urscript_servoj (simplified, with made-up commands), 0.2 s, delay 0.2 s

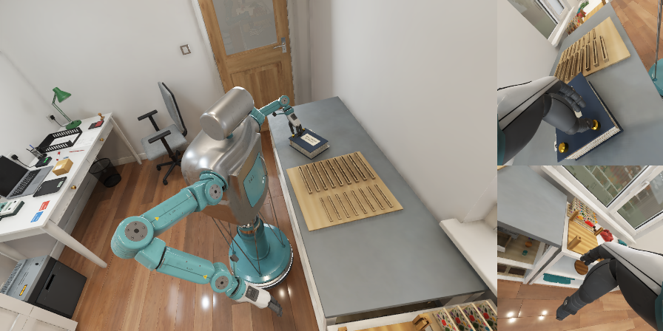R joints 29 121 -63 130 44 -14 60, 323 -467 163, 0 0 -100, 100 0 0, 96, tips 15 -12 123, 21 106 124, 4 106 125. L joints -41 33 67 103 92 -88 -68, 172 553 101, 0 -1 -100, -85 52 0, 26, tips 15 -26 125, 21 -68 126, 4 -68 126. Torso joints 328. Base. Camera 549 -661 1076, -40 61 -68, 91 37 -20
right: servoj([0.5130, 2.1055, -1.0962, 2.2725, 0.7699, -0.2417, 1.0544])
right: rq_move(0)
right: set_thumb([0.015, -0.012, 0.123])
right: set_index([0.021, 0.106, 0.124])
right: set_middle([0.004, 0.106, 0.125])
left: servoj([-0.7107, 0.5821, 1.1748, 1.8036, 1.5997, -1.5396, -1.1841])
left: rq_move(185)
left: set_thumb([0.015, -0.026, 0.125])
left: set_index([0.021, -0.068, 0.126])
left: set_middle([0.004, -0.068, 0.126])
set_torso([0.328])
set_base([0.000, 0.000, 0.0000])

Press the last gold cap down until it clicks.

right: servoj([0.5131, 2.1052, -1.0952, 2.2734, 0.7700, -0.2434, 1.0546])
left: servoj([-0.7038, 0.5769, 1.1583, 1.7906, 1.5909, -1.5287, -1.1998])
left: rq_move(183)
set_base([0.000, 0.000, -0.0005])
